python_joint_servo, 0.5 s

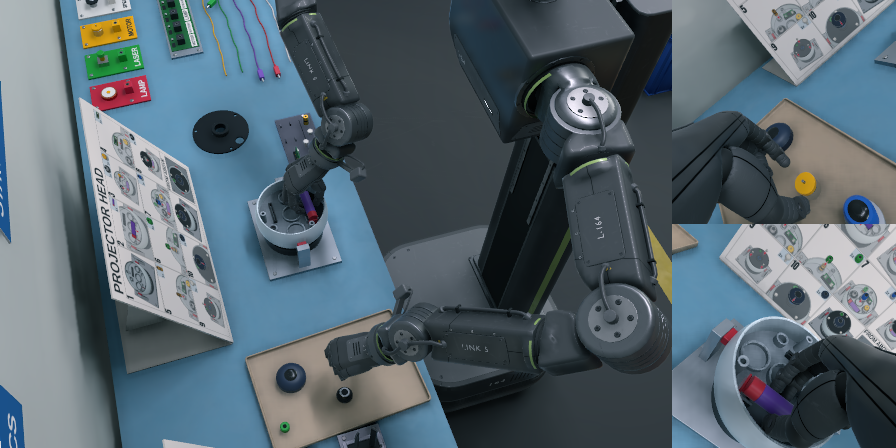R joints 92 15 -121 115 44 -71 116, 431 5 80, -8 2 -100, 100 0 -8, 18, tips 12 23 104, 20 53 105, 6 53 105, -9 36 47, -18 35 43. L joints 87 79 -124 114 44 -23 57, 444 312 58, -3 -17 -98, -98 18 0, 19, tips 12 -17 104, 13 -61 106, 5 -36 63, -8 -34 56, -18 -33 50. Torso joints 755. Base. Camera 598 774 1202, -15 -53 -83, -96 28 0
right.servo_j([1.597, 0.268, -2.111, 2.005, 0.763, -1.247, 2.030])
right.gripper.move(0.018)
right.move_thumb(0.012, 0.023, 0.104)
right.move_index(0.020, 0.053, 0.105)
right.move_middle(0.006, 0.053, 0.105)
right.move_ring(-0.009, 0.036, 0.047)
right.move_little(-0.018, 0.035, 0.043)
left.servo_j([1.522, 1.374, -2.158, 1.991, 0.769, -0.399, 0.993])
left.gripper.move(0.019)
left.move_thumb(0.012, -0.017, 0.104)
left.move_index(0.013, -0.061, 0.106)
left.move_middle(0.005, -0.036, 0.063)
left.move_ring(-0.008, -0.034, 0.056)
left.move_little(-0.018, -0.033, 0.050)
torso.move(0.755)
base.move(0.000, 0.000, 0.000)

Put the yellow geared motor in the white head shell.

right.servo_j([1.660, 0.226, -2.143, 2.040, 0.764, -1.287, 2.091])
right.gripper.move(0.010)
right.move_thumb(0.013, 0.028, 0.104)
right.move_index(0.020, 0.050, 0.105)
right.move_middle(0.006, 0.050, 0.105)
right.move_ring(-0.009, 0.034, 0.055)
right.move_little(-0.017, 0.032, 0.051)
left.servo_j([1.480, 1.381, -2.105, 1.994, 0.786, -0.411, 0.968])
left.move_thumb(0.013, -0.016, 0.104)
left.move_index(0.012, -0.060, 0.105)
left.move_middle(0.006, -0.036, 0.062)
left.move_ring(-0.008, -0.034, 0.055)
